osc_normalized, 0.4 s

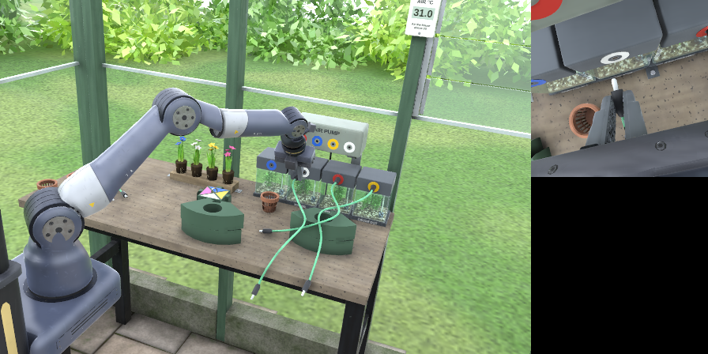R 650 -392 133, 46 0 -89, 0 -100 0, 12. Base. Camera -712 -759 746, 86 30 -41, 35 -93 7

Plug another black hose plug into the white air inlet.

[0.109, -0.044, 0.007, -0.006, -0.005, 0.000, 1.00, 0.000, 0.000, 0.000]
